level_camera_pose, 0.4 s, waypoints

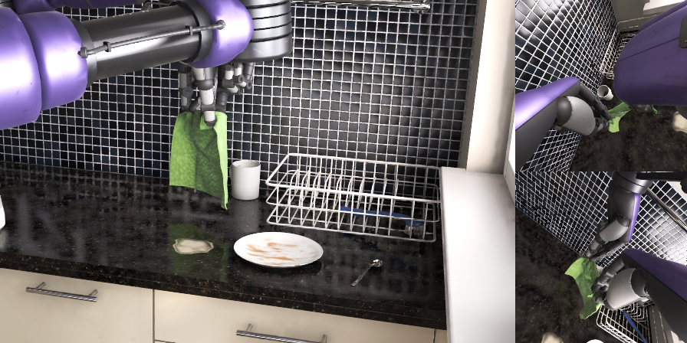R -99 333 1661, -1 100 1, 19 0 98, 0, tips 25 68 218, 43 90 220, 12 95 221, -18 75 98, -39 74 89. L -164 334 1797, -25 95 -20, -75 -32 -58, 0, tips 25 -77 216, 42 -88 219, 11 -99 220, -18 -75 98, -39 -73 89. Camera 614, 1 27 96, 100 -4 0
R475583665499600501519500598000t500500500i500500500m500500500r500500500l500500500 L459583699475595480425468442000t500500500i500500500m500500500r500500500l500500500

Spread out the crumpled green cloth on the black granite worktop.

R462597658500600500523500597000t503524492i496487495m498487494r499500500l501500500 L444597692482598490413479455001t503480493i497509496m500513494r499499500l501501501
